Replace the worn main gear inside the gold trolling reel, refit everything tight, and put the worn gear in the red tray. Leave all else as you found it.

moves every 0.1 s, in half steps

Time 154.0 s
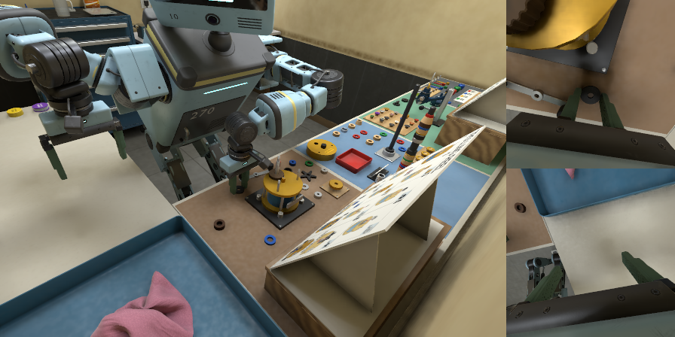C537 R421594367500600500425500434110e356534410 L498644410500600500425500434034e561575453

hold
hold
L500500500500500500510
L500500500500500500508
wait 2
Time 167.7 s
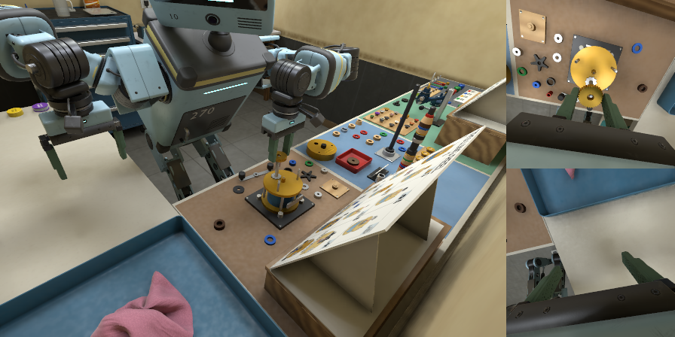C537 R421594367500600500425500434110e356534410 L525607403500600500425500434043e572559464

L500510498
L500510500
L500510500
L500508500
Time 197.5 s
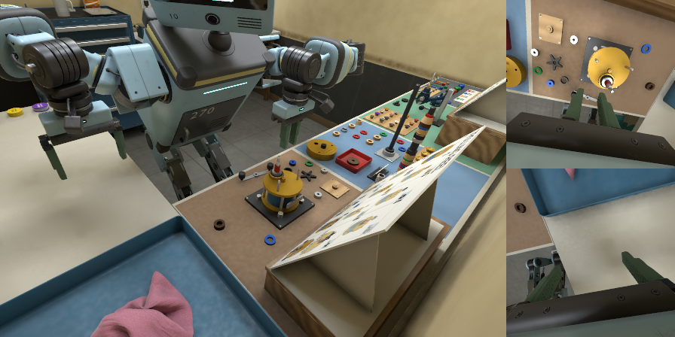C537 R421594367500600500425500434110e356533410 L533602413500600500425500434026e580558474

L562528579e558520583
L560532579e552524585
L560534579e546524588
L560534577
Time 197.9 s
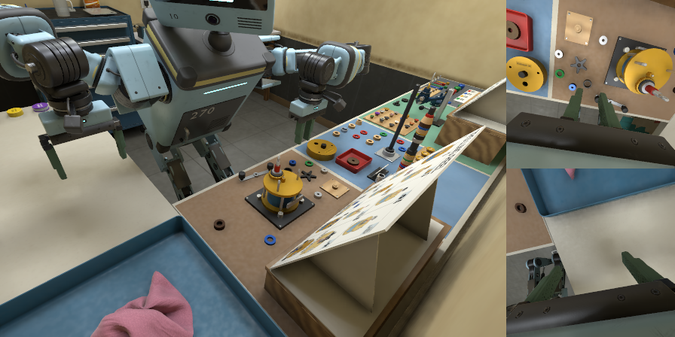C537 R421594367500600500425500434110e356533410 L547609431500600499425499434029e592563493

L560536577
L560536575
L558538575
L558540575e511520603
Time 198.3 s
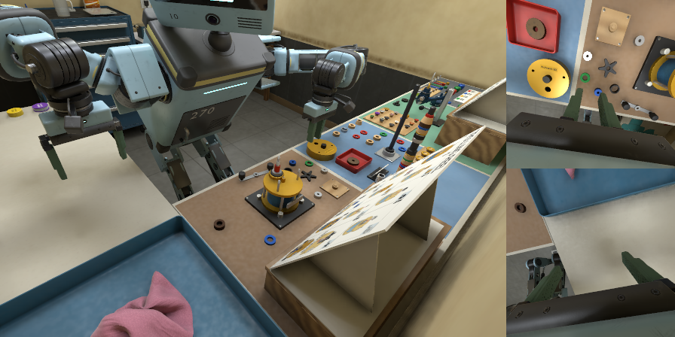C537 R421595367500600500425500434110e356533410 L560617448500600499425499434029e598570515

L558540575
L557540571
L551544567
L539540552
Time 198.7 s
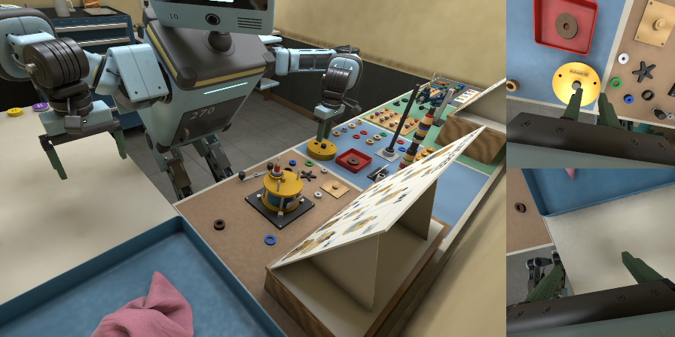C537 R421594367500600500425500434110e356533410 L572627464500600499425500434029e597575537

L524534531
L511524515
hold
hold
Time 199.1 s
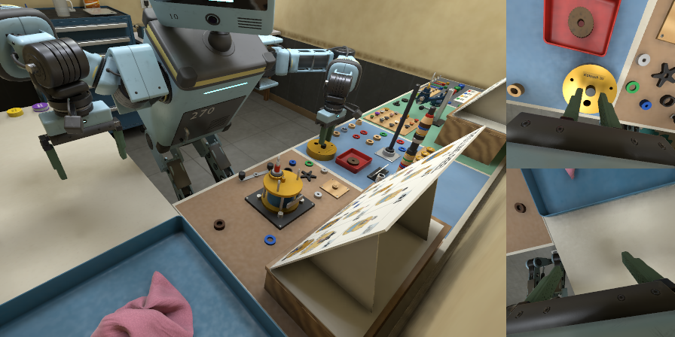C537 R421594367500600500425500434110e356533410 L575632468500600500425500434029e596577543

hold
L502512500
L502524500
L502524502
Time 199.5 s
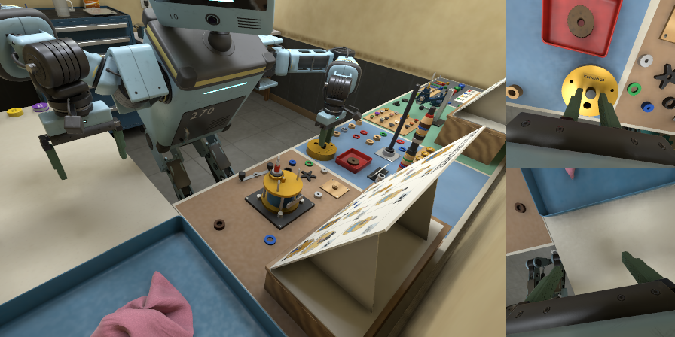C537 R421594367500600500425500434110e356533410 L576635469500600500425500434029e596578543

L500518500
L500510500
hold
L500500500
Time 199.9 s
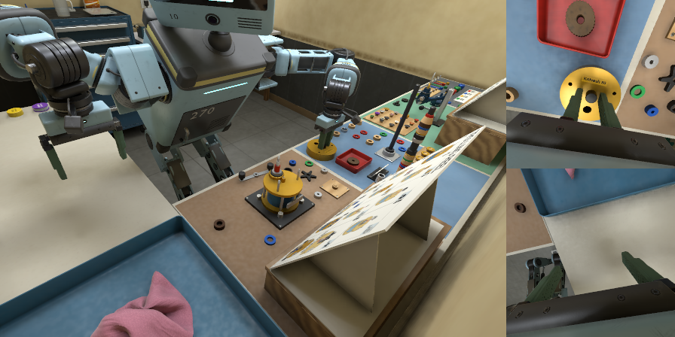C537 R421594367500600500425500434110e356533410 L576637469500600500425500434029e596579543

L500500500500502500480
hold
hold
L500500500
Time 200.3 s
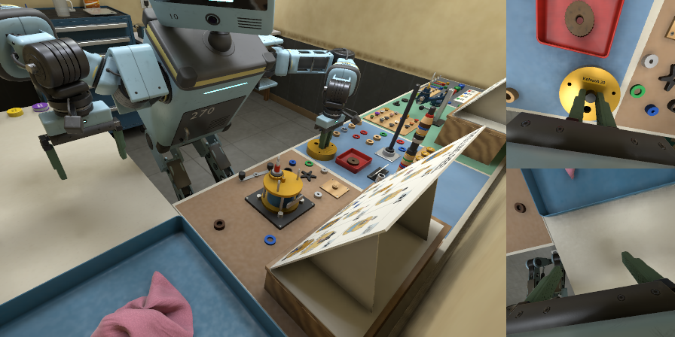C537 R421594367500600500425500434110e356533410 L576637469500600500424500435019e596579543

L500496500
L498482496
L493464490
L480448469e508472460
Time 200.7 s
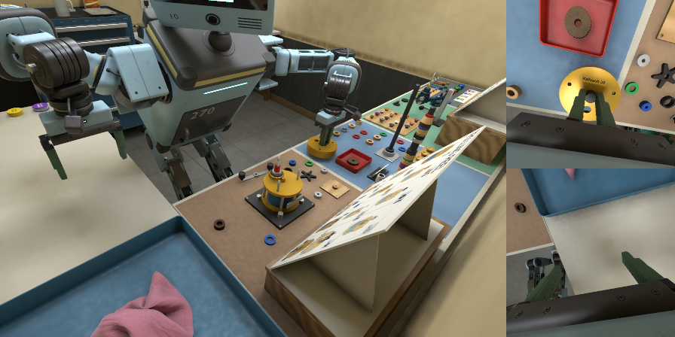C537 R421594367500600500425500434110e356533410 L575632467500600500424500434019e596578542

L469438448
L461436436
L455442430
L454444426
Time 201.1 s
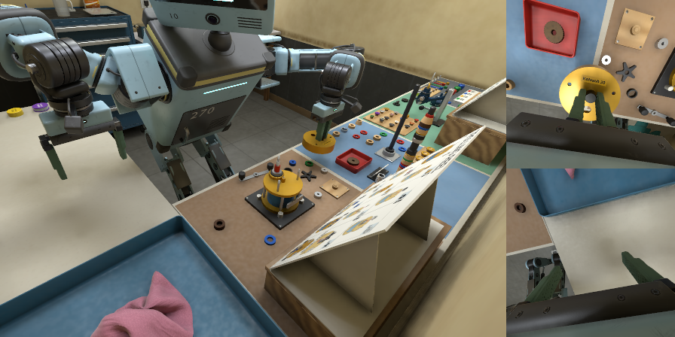C537 R421594367500600500425500434110e356533410 L566619452500600500424500435019e598571524

L452446426
Re500502500 L452450426500498500500e485464407
L452450424e478460411
L452452424
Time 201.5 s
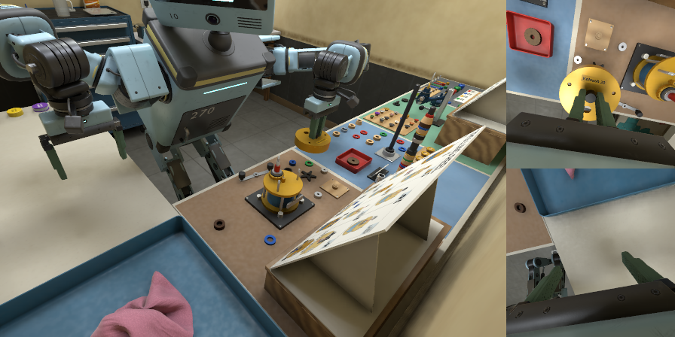C537 R421594367500600500425500434110e356533410 L555607435500600500425500434019e595564503

L452454422
L452456422
L450458421
L450460421
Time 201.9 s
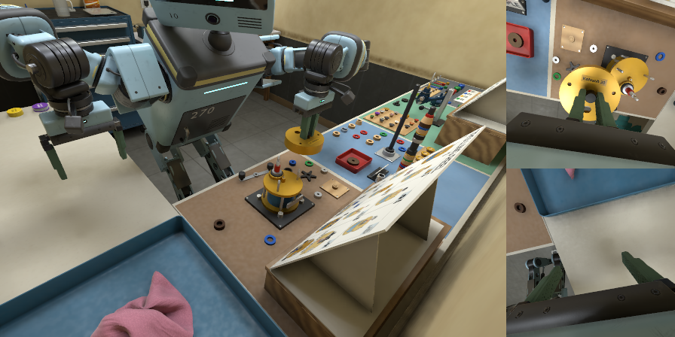C537 R421595367500600500425500434110e356533410 L544598418500600500425500434019e586558484

L450462419e442468427
L450468419
L452476424
L461494438
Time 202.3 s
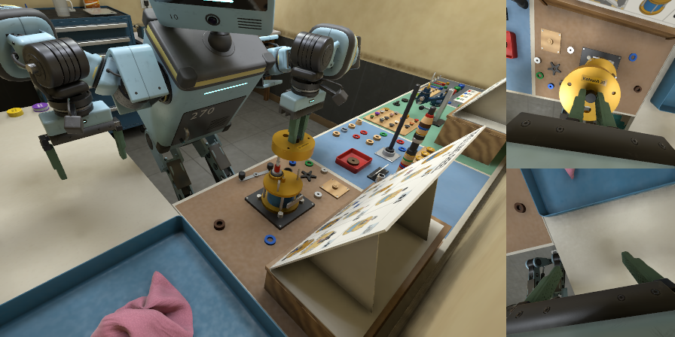C537 R421594367500600500425500434110e356534410 L533592401500600500425500434019e572552467

L474512457
L489536479
L498552494
L502560500
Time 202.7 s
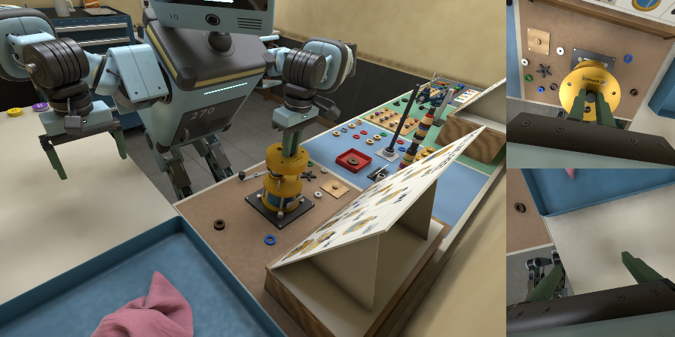C537 R421594367500600500425500434110e356534410 L531601396500600500425500434019e569556462

L500556500
L498544502
L500530500
L500514500
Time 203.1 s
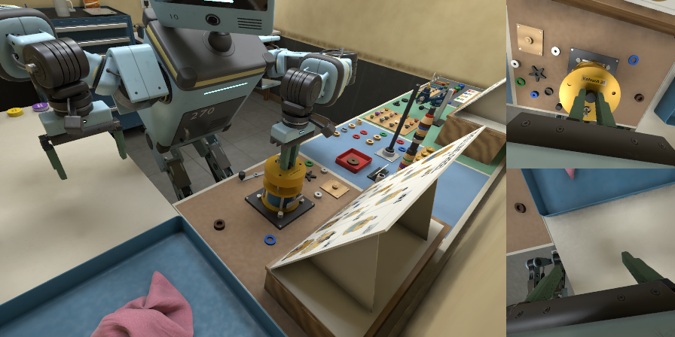C537 R421594367500600500425500434110e356534410 L531610396500600500425500434019e570562462

hold
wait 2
L500502502
L500506502500502500500
L500510500
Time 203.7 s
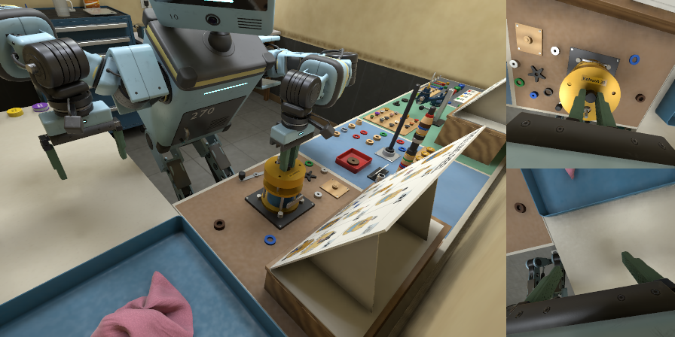C537 R421594367500600500425500434110e356534410 L531611397500600500425500434019e571562462

L502510500
L500508500
L500508500
L500508500
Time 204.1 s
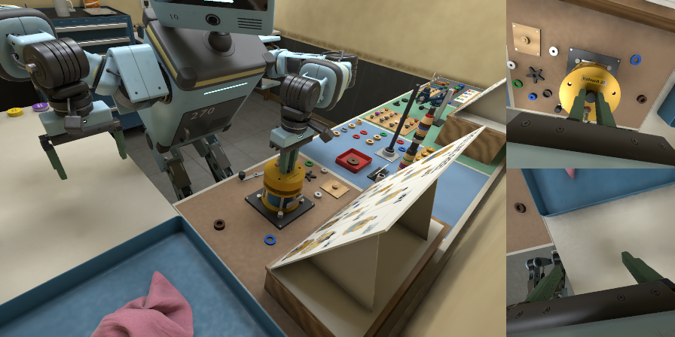C537 R421594367500600500425500434110e356534410 L531613397500600500424500435019e571564462

L500508500
L500508500
L500510500
L500510500
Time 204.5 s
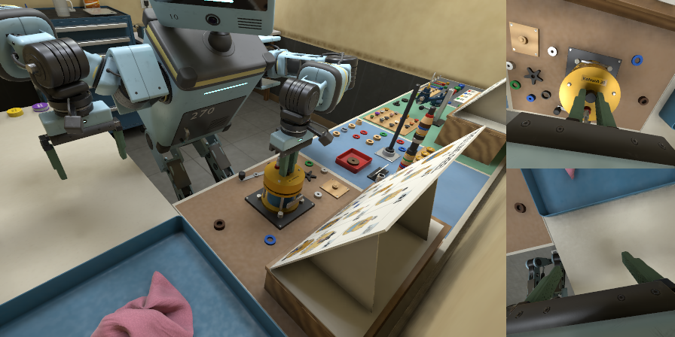C537 R421594367500600500425500434110e356534410 L531615396500600500424500435019e571565462

L500508500
hold
L500500500
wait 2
L500502500500500500512
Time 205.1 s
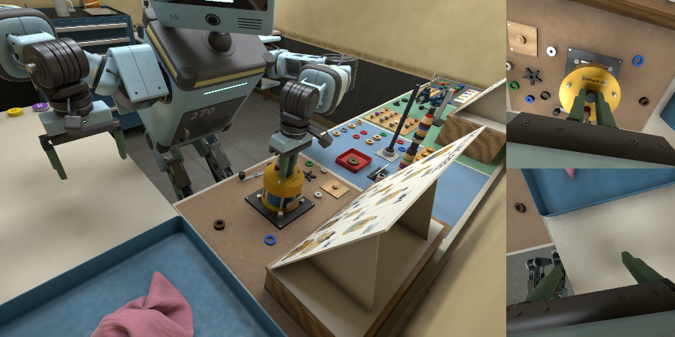C537 R421594367500600500425500434110e356534410 L531616396500600500424500434019e571565462

hold
hold
hold
L500488500
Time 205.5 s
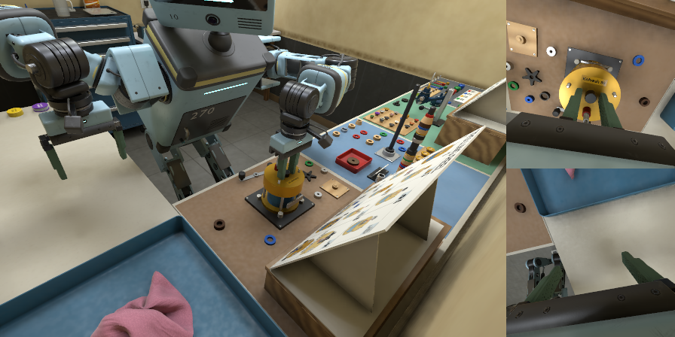C537 R421594367500600500425500434110e356534410 L531617396500600500424500434031e571566462

L500470500
L510466504500488500500e502474508
L529476511500466500500
L549490516500440500500
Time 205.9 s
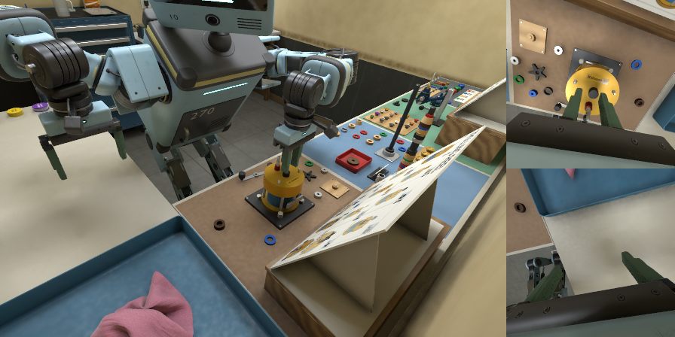C537 R421595367500600500425500434110e356534410 L534610398500600499433500426031e572561464

L559508521500414500500
L561520521500400500503
L559526519500394500500
L555530519500394500500
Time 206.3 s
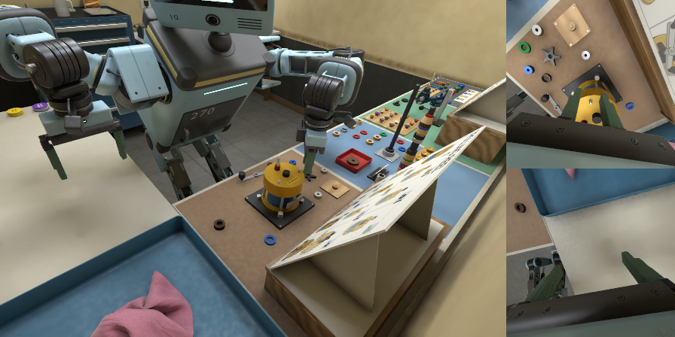C537 R421594367500600500425500434110e356534410 L545613402500600500489500401034e580562472

L553532519500394500500e524506531
L551542517500394500500e523508529
L547552516500400500500e521516527
L535564512500424500500e515524517
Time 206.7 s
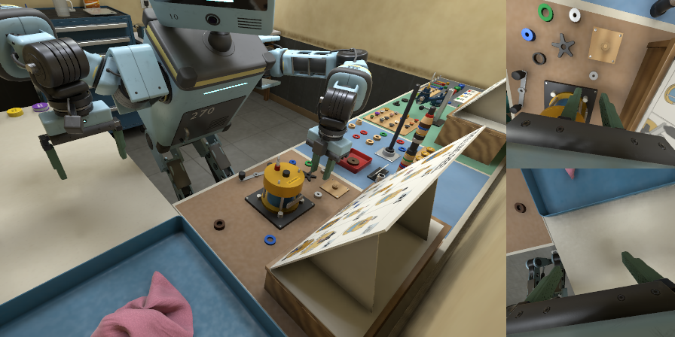C537 R421594367500600500425500434110e356534410 L558623406500600500571500429034e585565478

L518568505500458500500
L504564502500482500500
L500554500
L500534500
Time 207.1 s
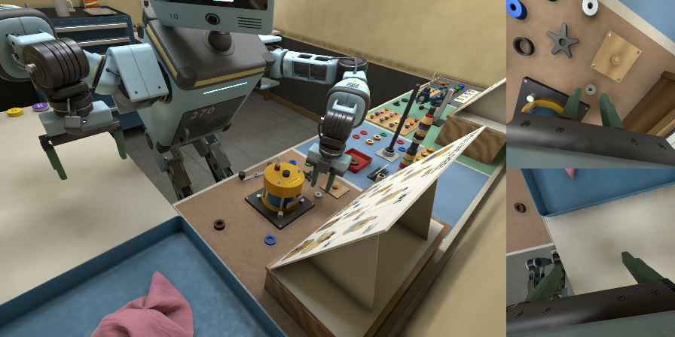C537 R421595367500600500425500434110e356533410 L561637407500600500584500445034e586571479

L500516500
hold
hold
hold
L500508500
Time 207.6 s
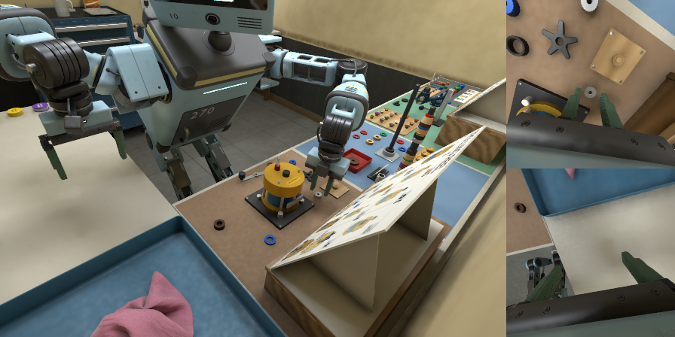C537 R421594367500600500425500434110e356533410 L561639407500600500584500445034e586573479

L498518498
L498522498
L500520500
hold
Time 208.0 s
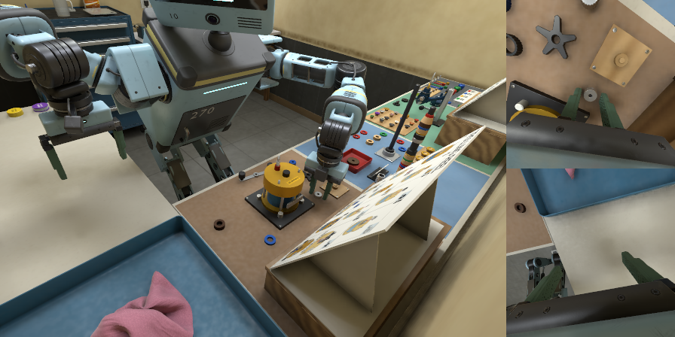C537 R421595367500600500425500434110e356533410 L560643407500600500583500445034e586575478

L500502500500500500479
hold
hold
L500500500
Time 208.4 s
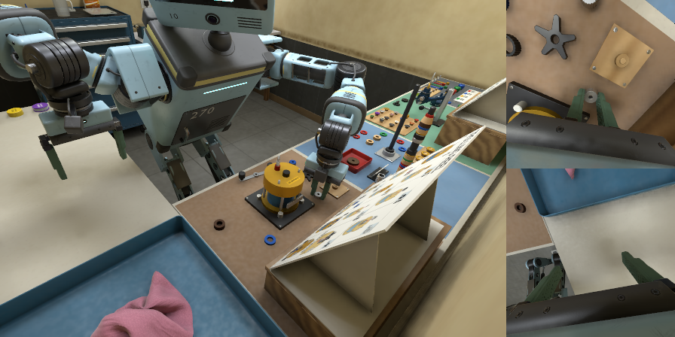C537 R421594367500600500425500434110e356533410 L560644407500600500583500445022e586575478

L500496500
L500480500500492500500
L498460500500478500500
L494438498500452500500
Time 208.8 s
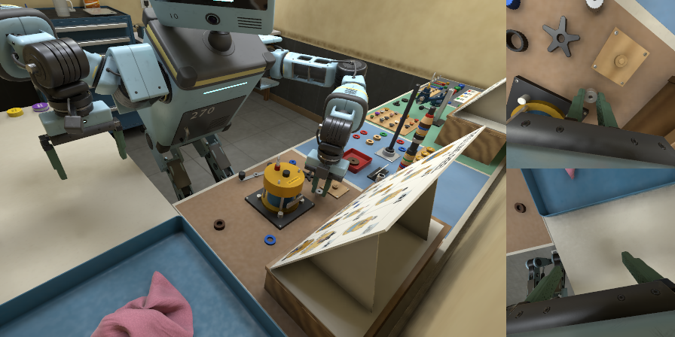C537 R421594367500600500425500434110e356533410 L560639407500600500588500452022e586573479

L490422496500424500500
L483420489500406500500e488448491
L475428487502398500500e481450485
L469436484502396500500e477454483
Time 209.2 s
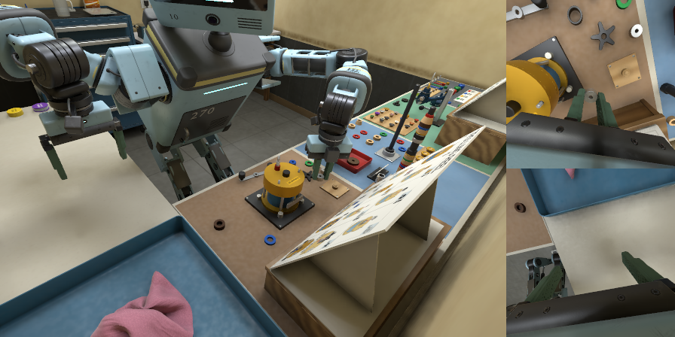C537 R421594367500600500425500434110e356533410 L557622405500600500599500517022e583563477

L465444480500396500500
L459454478500396500500
L453458474500396500500
L447466471500396500500
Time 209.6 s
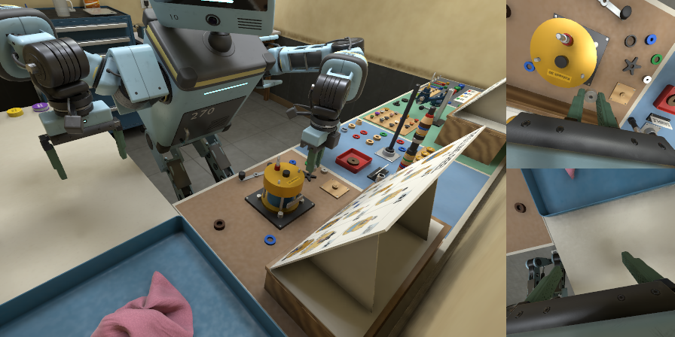C537 R421594367500600500425500434110e356534410 L548611400500600500558500582022e576554471

L443474469500396500500
L438484467500396500500
L432490463500398500500
L434504463500412500500
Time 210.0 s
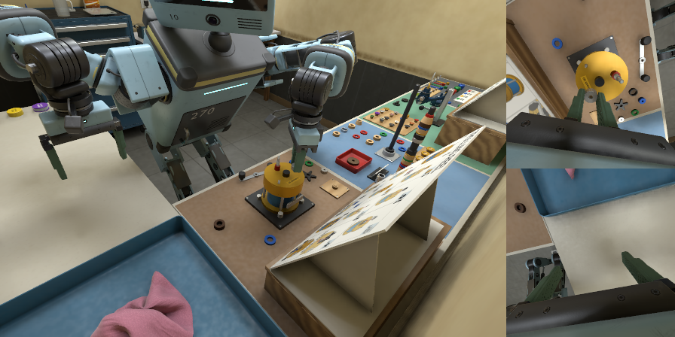C537 R421594367500600500425500434110e356534410 L534607392500600500483500598022e565550462

L442516467500428500500e450496463
L465524480500458500500e469500478
L486526493498482500500
L498518500
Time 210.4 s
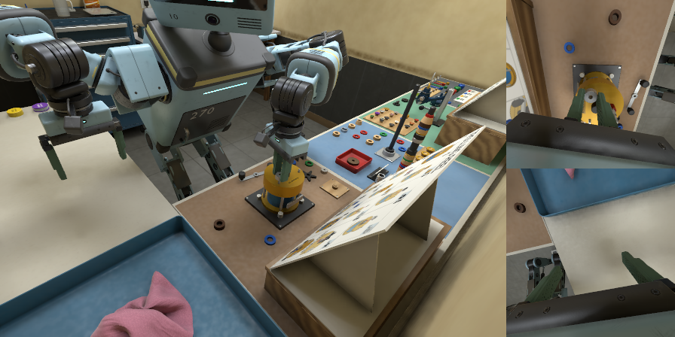C537 R421595367500600500425500434110e356534410 L525612387500600500449500586022e558550457

hold
hold
hold
L500502500
L502506500
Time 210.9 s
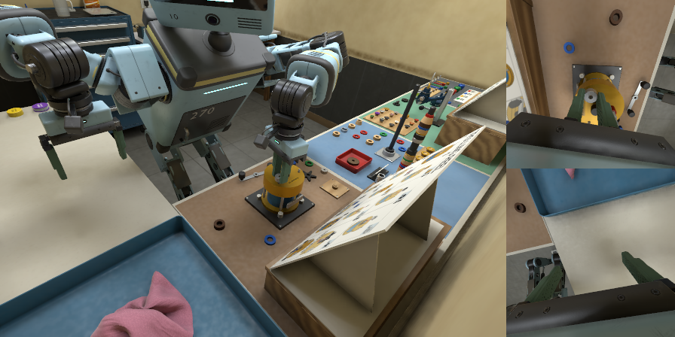C537 R421594367500600500425500434110e356534410 L525613388500600499449501586022e558550457

L500508500
L500508500500498500500
L500508500
L500512498
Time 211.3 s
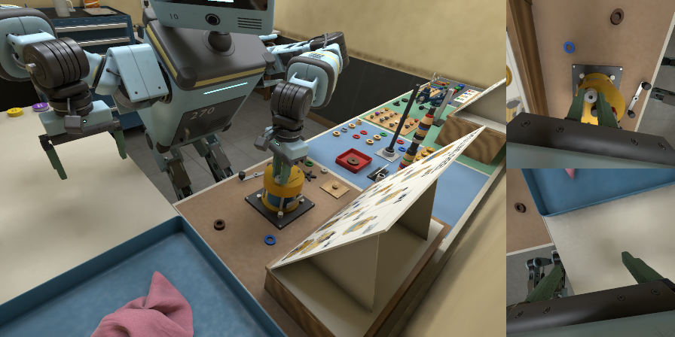C537 R421594367500600500425500434110e356534410 L525614388500600499448501585022e559550457

L500512498502504500500
L500500498500500500500
hold
hold
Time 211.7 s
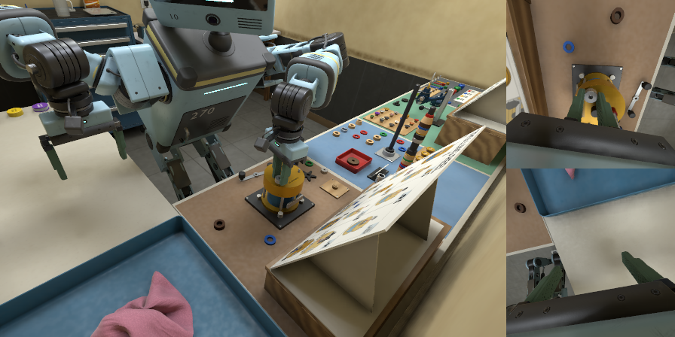C537 R421595367500600500425500434110e356534410 L525614388500600500448500586022e558551457

L500498498
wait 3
L500502498
L500506498
L500508498
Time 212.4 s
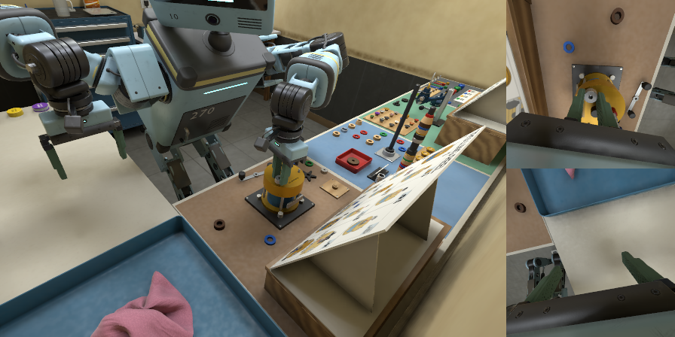C537 R421594367500600500425500434110e356534410 L525614388500600500448500585022e559551457

L500508498
L500506498
L500506498
L500508498
hold
hold
L500508500
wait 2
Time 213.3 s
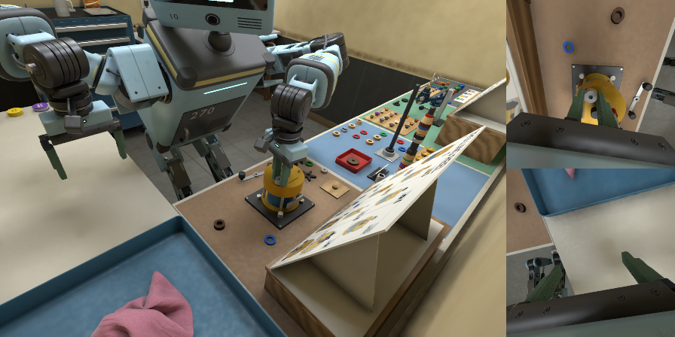C537 R421594367500600500425500434110e356534410 L525615388500600499448501585022e559551457

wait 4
L498506500
L500508502
L502508502
L502508500
hold
L502508498
hold
L502508496
L500508496
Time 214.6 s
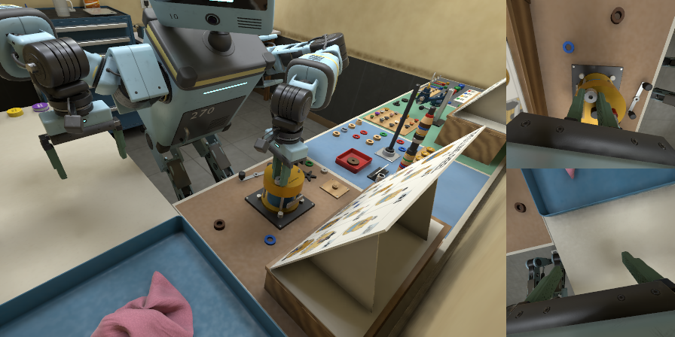C537 R421594368500600500425500434110e356534410 L525615388500600500448501586022e559551457

hold
L498508496
hold
L496508498
hold
L496508500
L496508502
hold
L498508504
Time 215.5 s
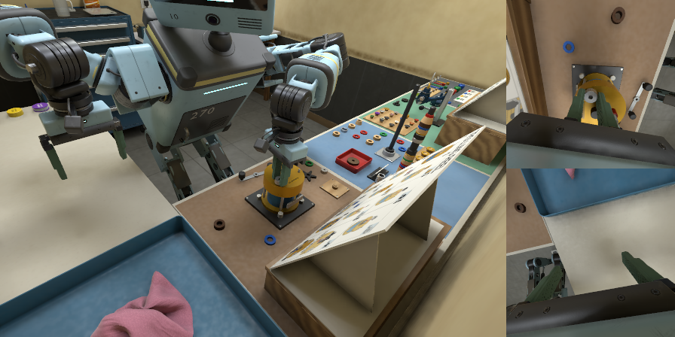C537 R421594367500600500425500434110e356534410 L525615388501600499448501585022e559551457

hold
L500506504
hold
L502508504
L504508504
L506508502
hold
L506508500
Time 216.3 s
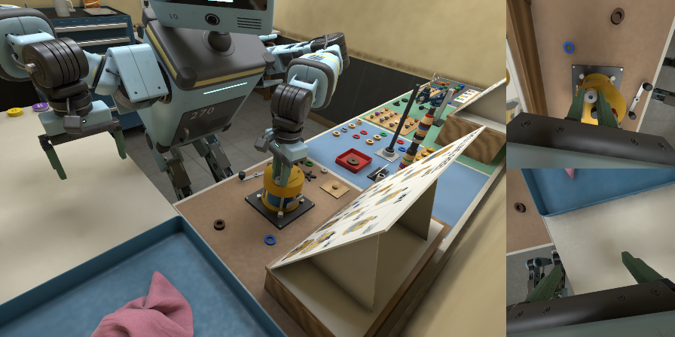C537 R421594367500600500425500434110e356534410 L525615388500600499448501586022e559551457

L508508498
L508508496
hold
L506508494
L506510492
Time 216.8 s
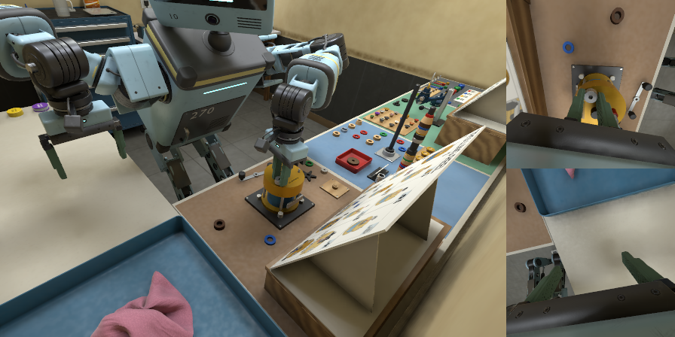C537 R421594368500600500425500434110e356534410 L525615388500600500448500586022e559551457

L506508490
L504508492
L502508496
L502508498
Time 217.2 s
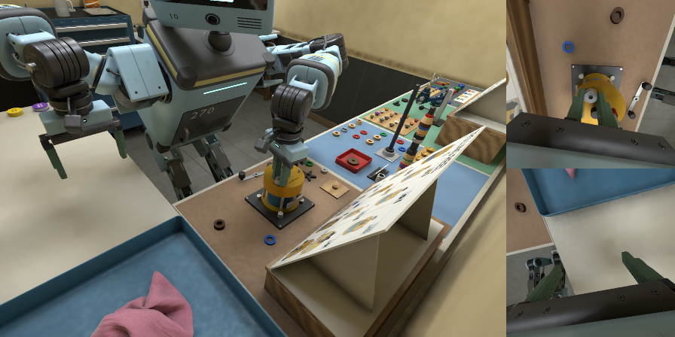C537 R421594368500600500425500434110e356534410 L525615388500600500448500586022e559551457

L500508502
L500508504498502500500
L500508504500502500500
hold
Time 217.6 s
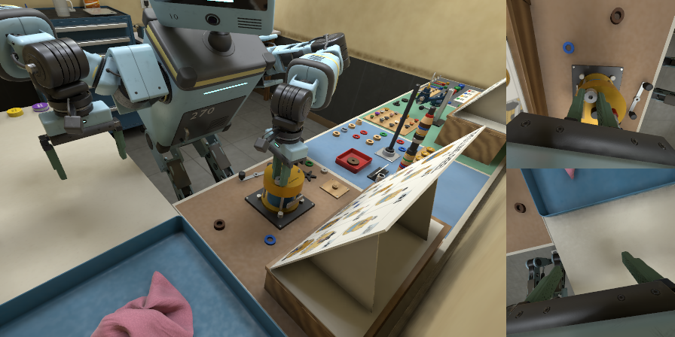C537 R421594367500600500425500434110e356534410 L525615388500600499449501586022e559551457

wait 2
L498508504
L496508506
hold
L496508508
L494508510
L491508512
L500500500500500500500
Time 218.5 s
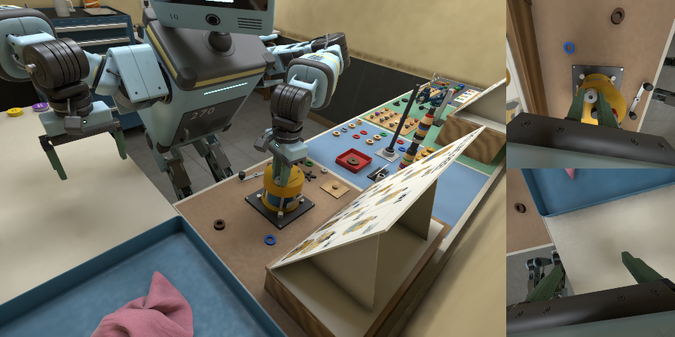C537 R421595367500600500425500434110e356534410 L525615388501600498449502586022e560551457

hold
hold
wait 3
L500500502
L500502502502500500500
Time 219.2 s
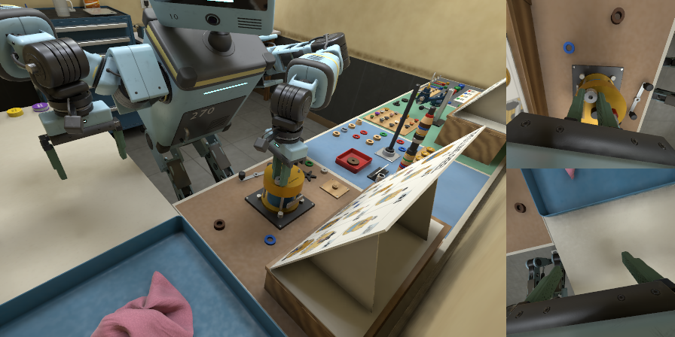C537 R421594367500600500425500434110e356534410 L525615388500600498449502586022e559551457

L500502502504506500500
L500502502504516500500
L500502502502550502500
L500502502502588502500
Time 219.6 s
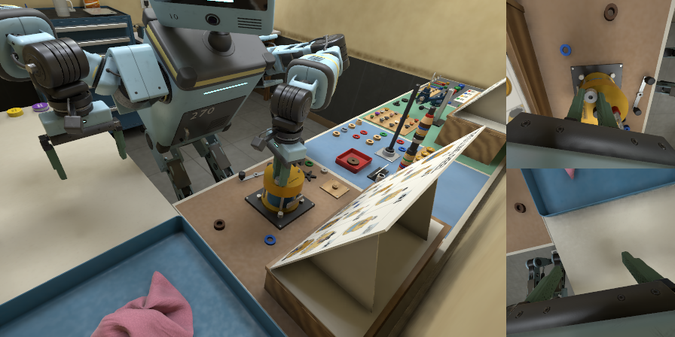C537 R421595367500600500425500434110e356534410 L525615388500600499465501594022e560552457

L500502502502606500500
L498502502500608500500
L498502502500610500500
L500502504500610500500
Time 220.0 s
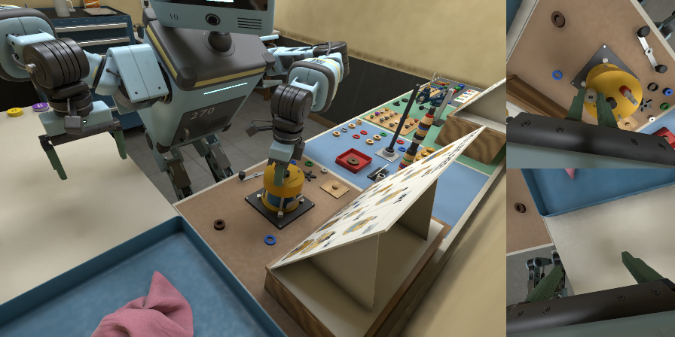C537 R421595367500600500425500434110e356534410 L525615388500600500544500590022e561556456

L500502504500608500500
L500502504500608500500
L500502504502608500500
L500502504502610500500e500508498
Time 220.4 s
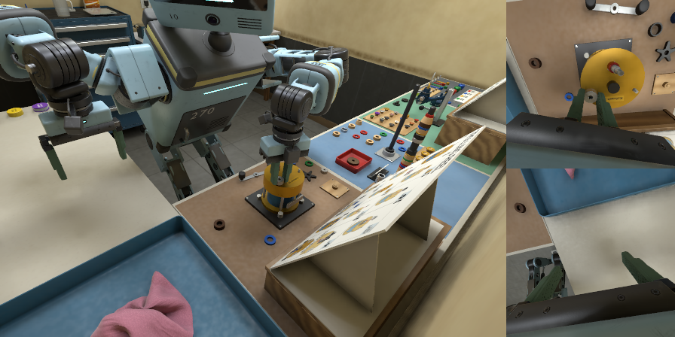C537 R421595367500600500425500434110e356534410 L525615388500600499592500539022e562560456

L500502504500610500500
L500502504500608500500
L500502504502608500500
L500502504502610500500
